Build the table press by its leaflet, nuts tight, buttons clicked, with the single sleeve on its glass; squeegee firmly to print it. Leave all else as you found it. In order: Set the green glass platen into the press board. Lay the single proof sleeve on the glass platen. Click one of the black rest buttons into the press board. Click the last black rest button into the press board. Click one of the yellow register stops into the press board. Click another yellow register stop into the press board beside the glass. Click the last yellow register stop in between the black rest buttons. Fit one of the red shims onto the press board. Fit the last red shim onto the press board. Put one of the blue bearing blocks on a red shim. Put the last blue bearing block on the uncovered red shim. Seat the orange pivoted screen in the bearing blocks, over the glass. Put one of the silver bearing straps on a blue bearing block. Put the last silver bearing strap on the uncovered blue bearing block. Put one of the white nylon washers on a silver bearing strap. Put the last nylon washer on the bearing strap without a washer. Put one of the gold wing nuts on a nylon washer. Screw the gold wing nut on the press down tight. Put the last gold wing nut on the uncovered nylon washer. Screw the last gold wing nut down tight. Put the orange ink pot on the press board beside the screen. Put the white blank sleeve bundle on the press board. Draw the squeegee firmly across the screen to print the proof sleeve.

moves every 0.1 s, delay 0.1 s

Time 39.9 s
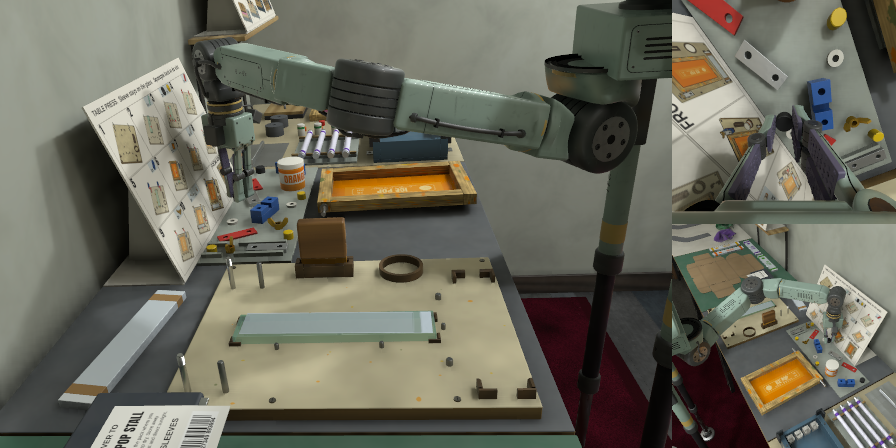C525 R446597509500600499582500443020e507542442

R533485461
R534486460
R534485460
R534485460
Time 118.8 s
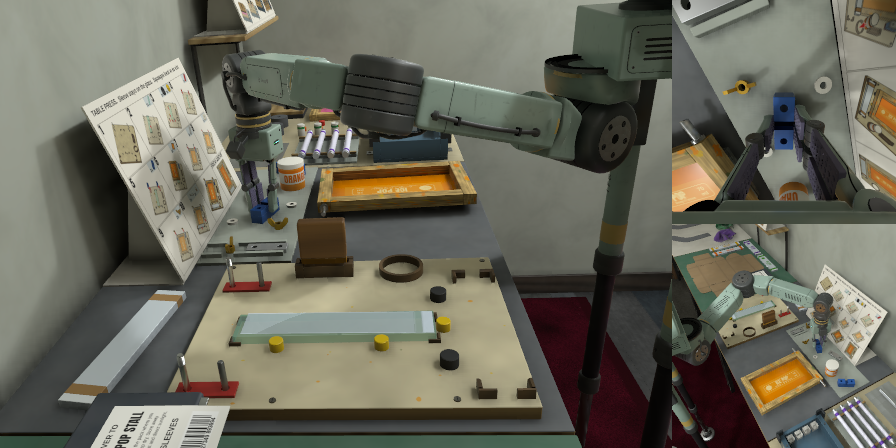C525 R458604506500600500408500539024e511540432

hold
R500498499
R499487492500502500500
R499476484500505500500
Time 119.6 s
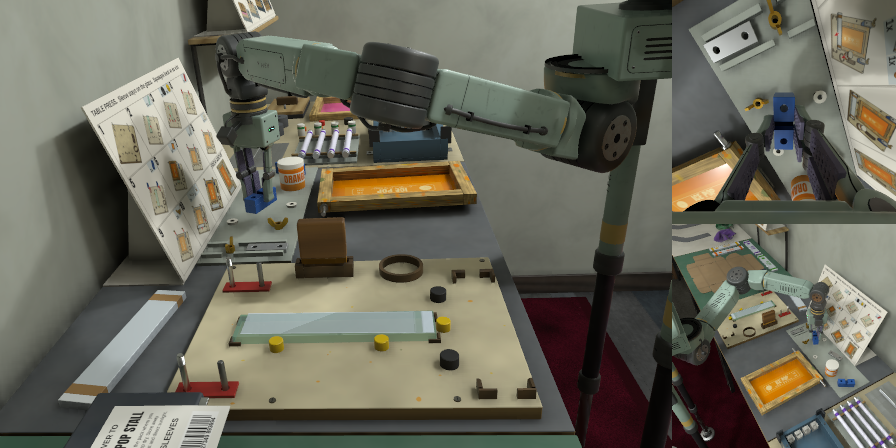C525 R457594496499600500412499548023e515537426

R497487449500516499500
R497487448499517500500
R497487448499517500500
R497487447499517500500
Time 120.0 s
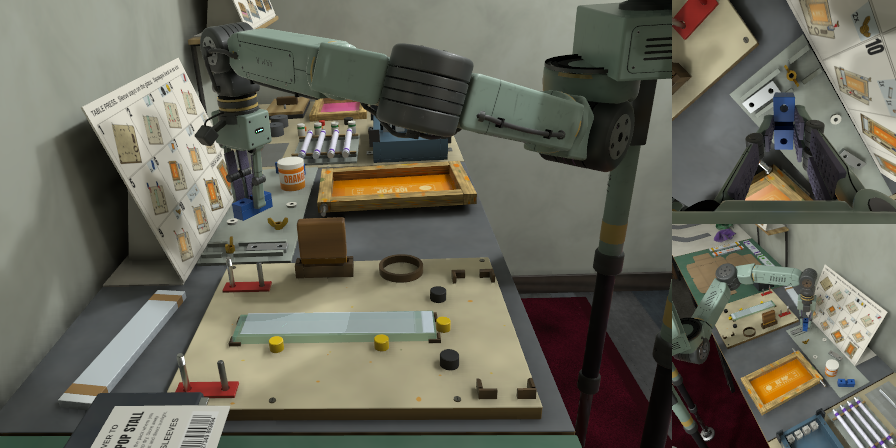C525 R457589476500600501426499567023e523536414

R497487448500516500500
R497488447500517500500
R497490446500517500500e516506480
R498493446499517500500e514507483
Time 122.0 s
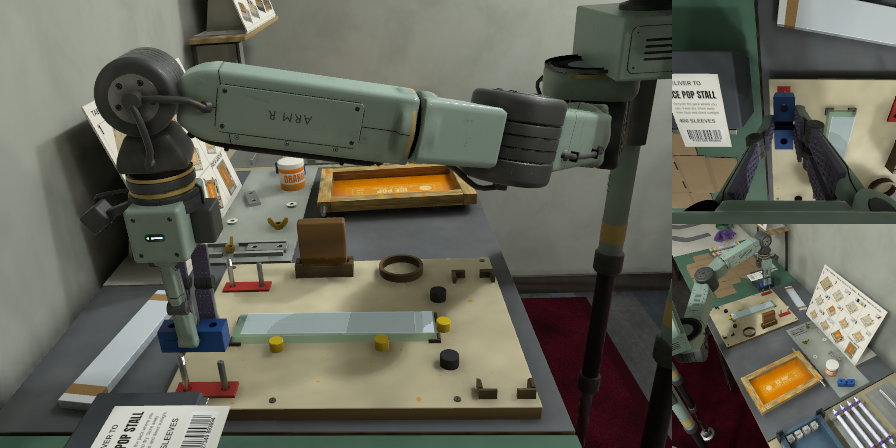C525 R455585378500600500507500600023e541545393

hold
hold
R500500501
hold
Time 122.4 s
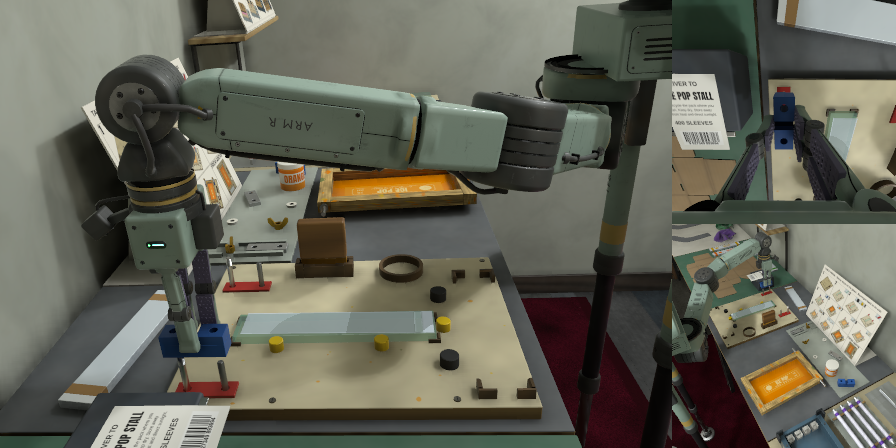C525 R455586378500600500507500600023e541546393

hold
hold
R500505499
R501509499
R501507500
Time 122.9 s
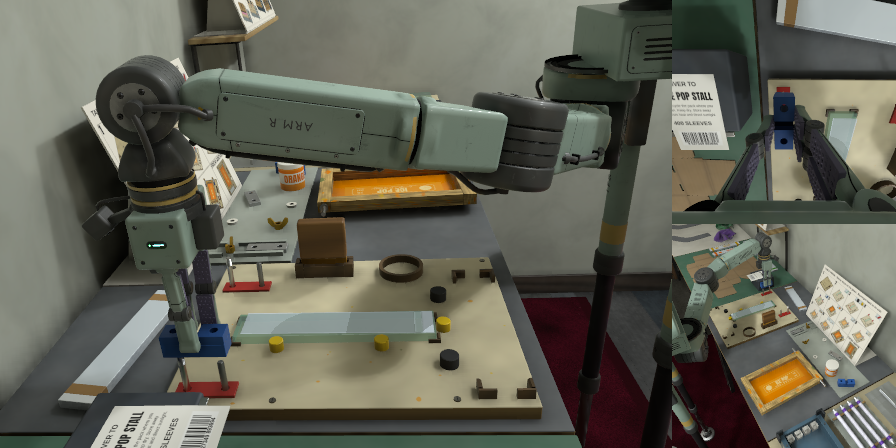C525 R455587378500600500507500600023e542546393

hold
R500500500
hold
R500502499
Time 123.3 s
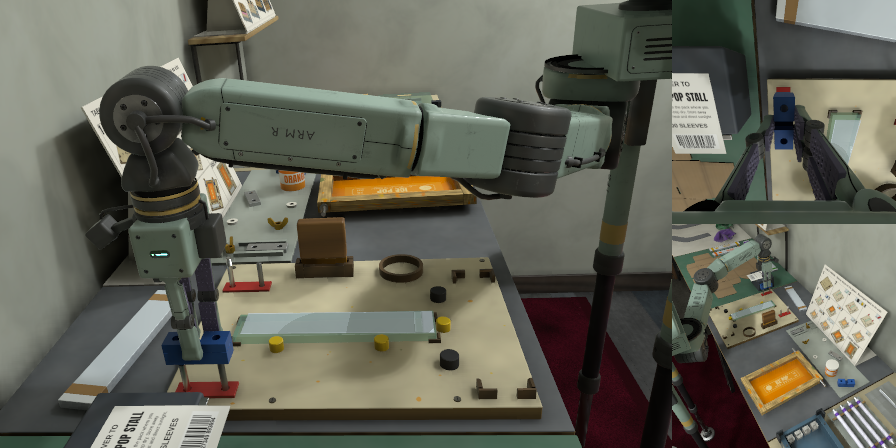C525 R455589378500600500507500600023e542547392

R500509499
R500517499
R500521499
R500519500
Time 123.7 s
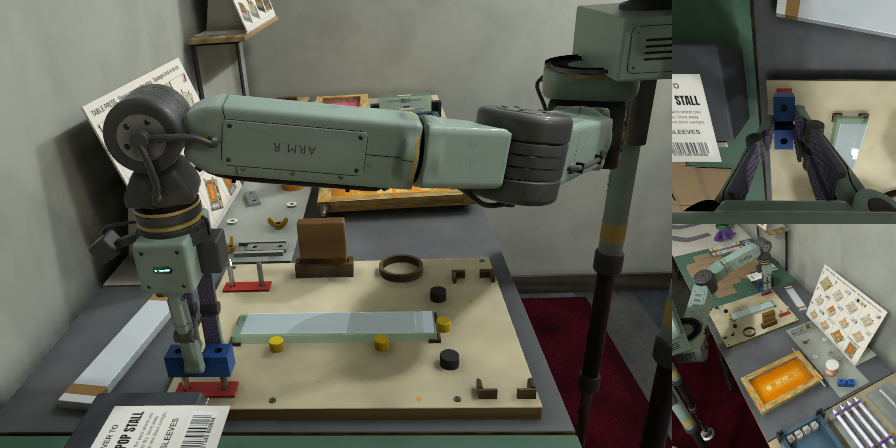C525 R455593378500600500507500600023e543549391

R500515500
R500509500
R500504500
hold
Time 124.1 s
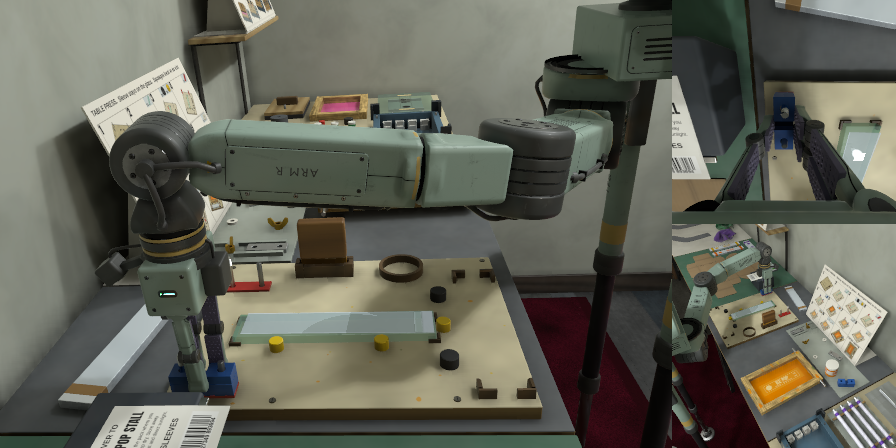C525 R455600378500600500507500600023e543552390

hold
R500501500500500500510
hold
hold
hold
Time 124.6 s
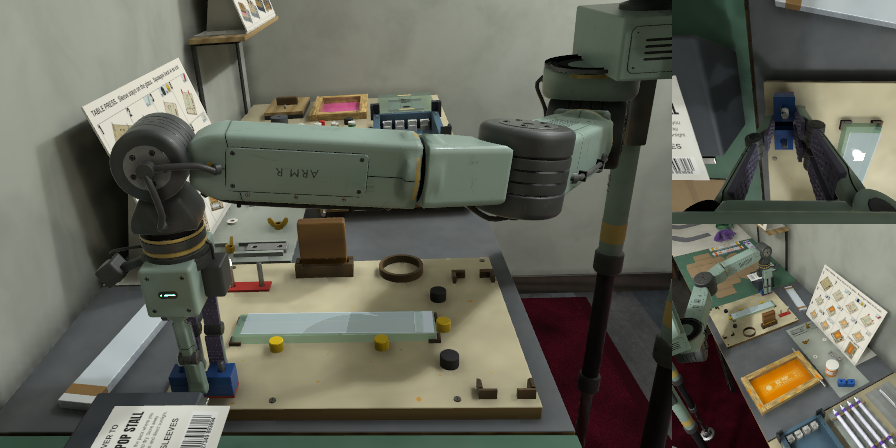C525 R455600378500600500507500600027e543552390

hold
hold
R500491500
R500475500
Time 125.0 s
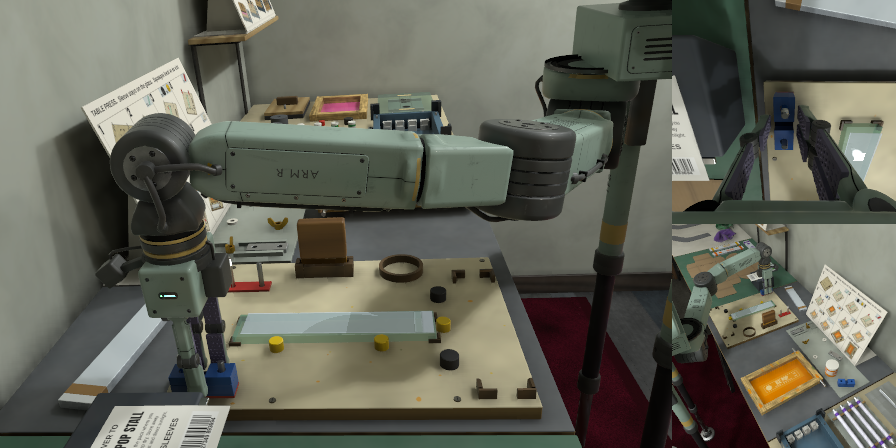C525 R455600378500600500507500600034e543552390

R500465505500501500500
R501465513
R502475527500502500503
R504488543500504500500
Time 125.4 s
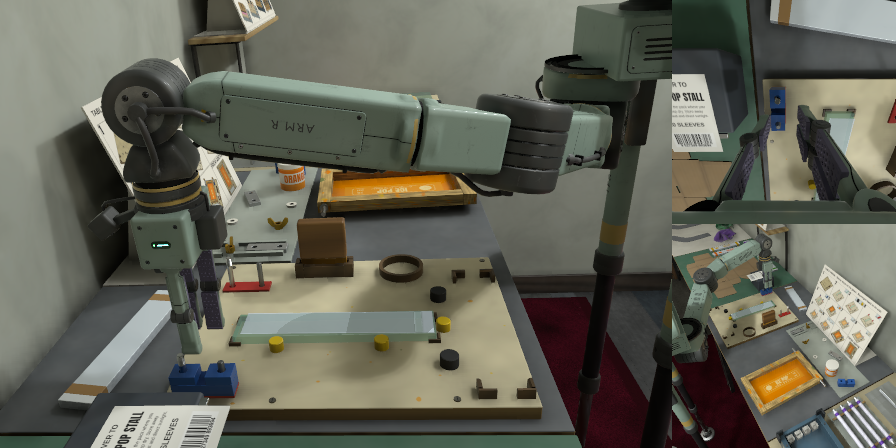C525 R455586381500600500508500600034e542546392

R505497553500505499500
R505500556500506499500
R505501556500506500500
R505501556501505500500
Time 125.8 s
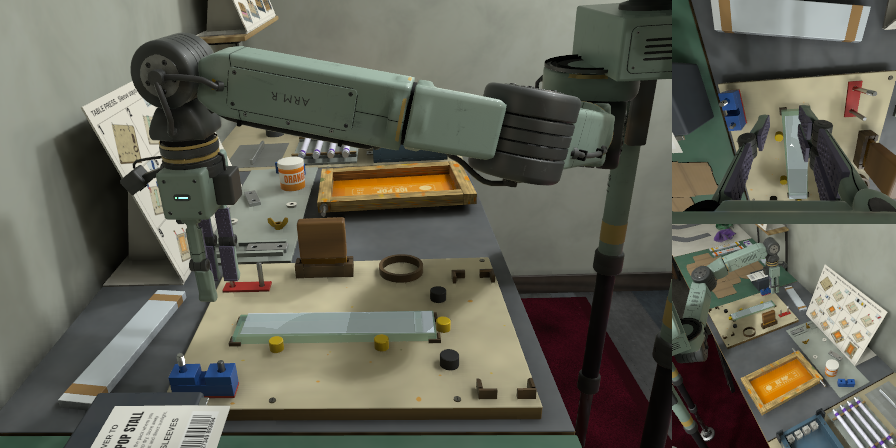C525 R456584404500600499516501599037e544544392

R504500557501505500500
R504500557501506500500e486501509
R505500557501506499500
R505501557501505499500
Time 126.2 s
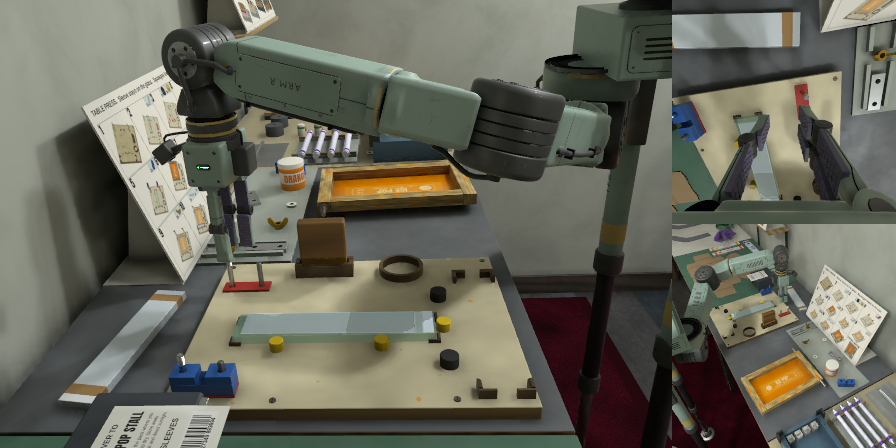C525 R458584428500600500524500597037e541543394

R505501557501505500500
R505500555500505500500
R505500556500506500500
R505500557501506500500
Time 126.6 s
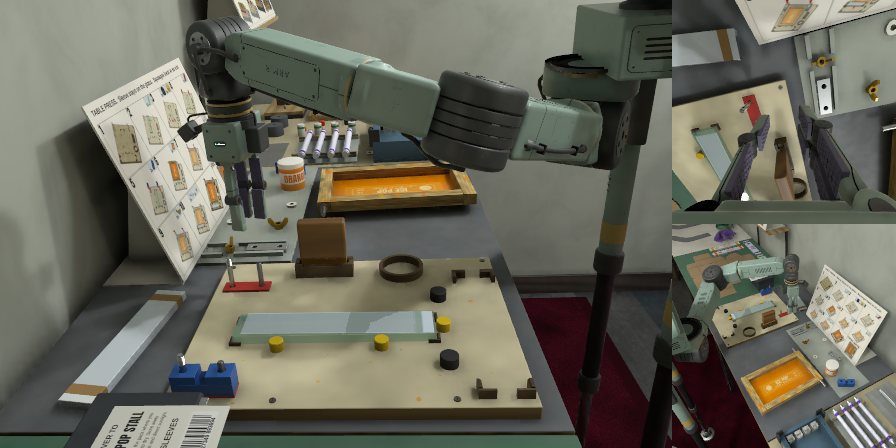C525 R459585452500600499531501595037e533542401

R505501557501505500500
R504501556500505500500
R504501556500506500500
R505501557501506500500
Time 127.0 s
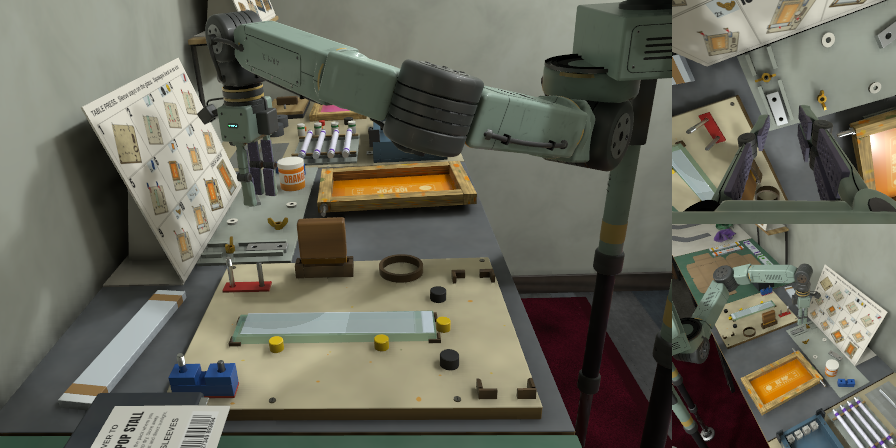C525 R461585476500600499539501592037e524540411

R505500557501505500500
R505500555500505500500
R505500557500506500500
R505501556501505500500
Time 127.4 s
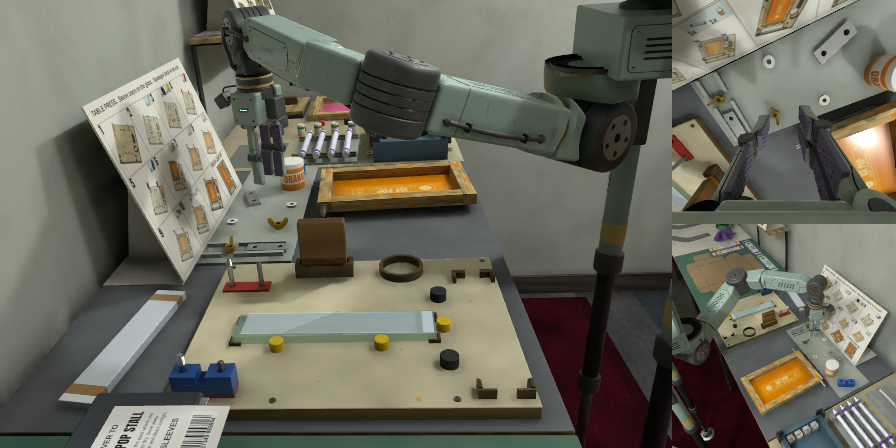C525 R462585501500600499546500589037e514539426

R505501554501505500500
R505501554501505501500
R504501548500505501500e490504539
R503501541500504500500
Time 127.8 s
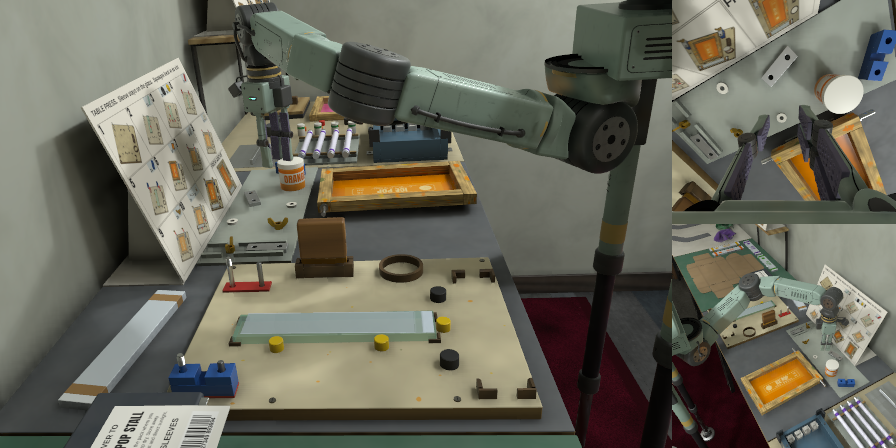C525 R463586521501600500552500585037e508539444

R503503540501503500500
R504503548501503501500
R504504549500503501500
R504504543
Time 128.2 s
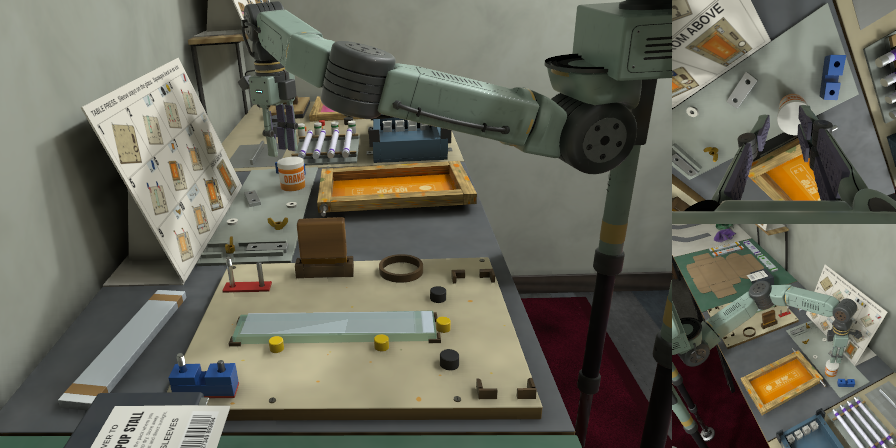C525 R465587543500600500557500582037e505540461

R504507539
R503514537
R502518532
R502518522
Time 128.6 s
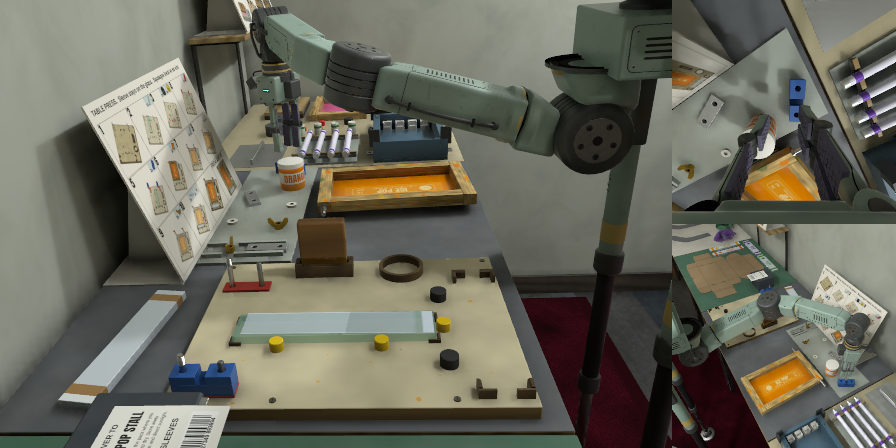C525 R466591560501600499558500582037e505543478

R501514510
R500512503
R500509501
R500505500
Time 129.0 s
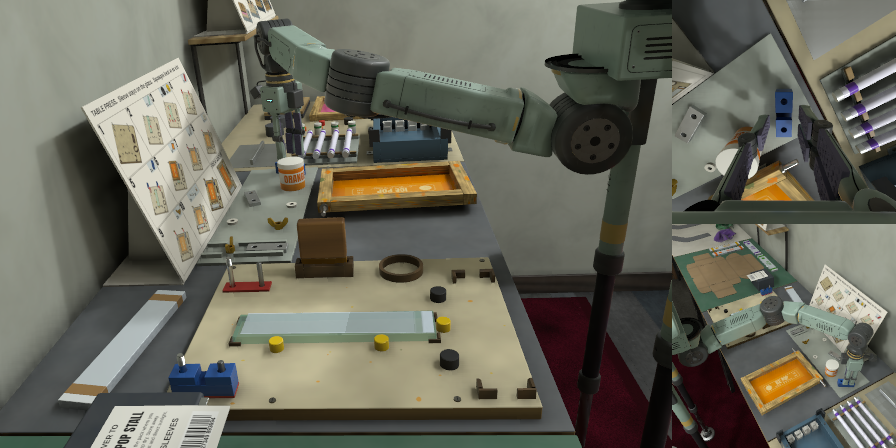C525 R466597564500600500558500582037e505546484

R500502500
hold
R500501500
hold
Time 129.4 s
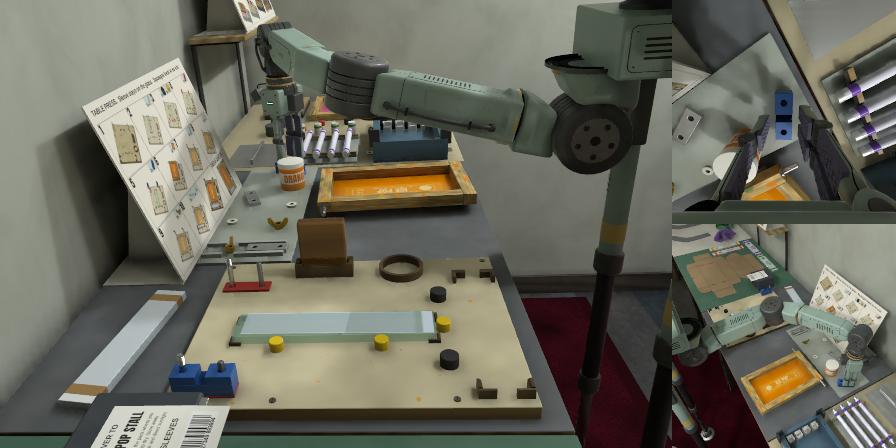C525 R466598564500600500558500582037e505547483

hold
hold
R500507499
R500513499
R499513499
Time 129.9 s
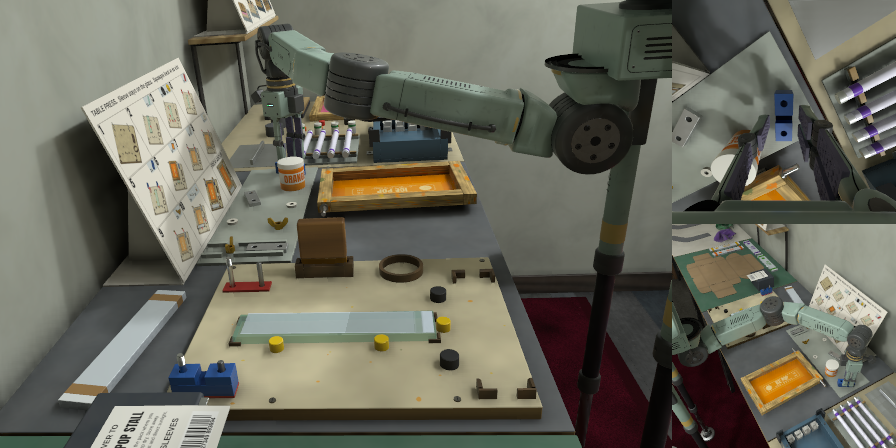C525 R466600564500600500558500582037e504547483

R500509500
R500505500
hold
R500501500
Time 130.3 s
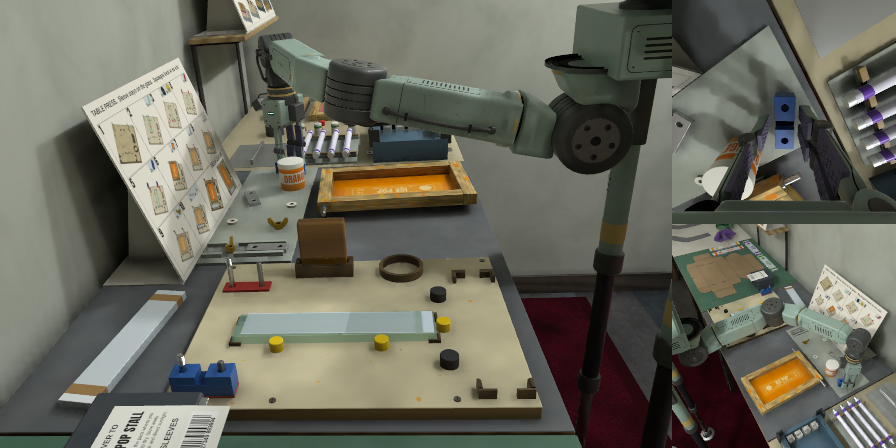C525 R466604564500600500558500582037e504549482

R500500500500500500477
hold
hold
hold
hold
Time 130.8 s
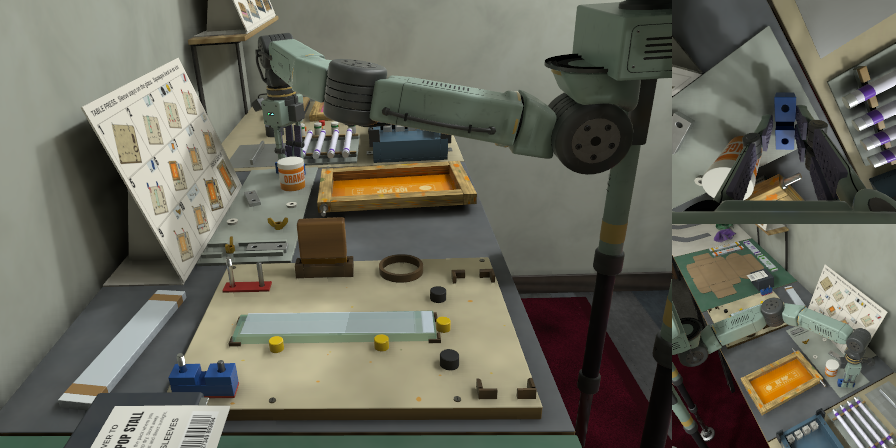C525 R466604564500600500558500582025e504549482

hold
hold
hold
R500498500
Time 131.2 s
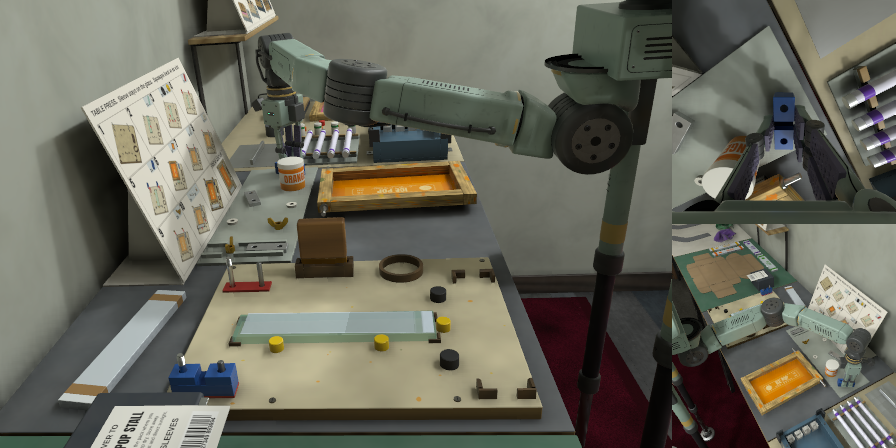C525 R466604564500600500558500582024e504549482

R500485500
R500469499
R500461493500499500500
R499462484500498500500
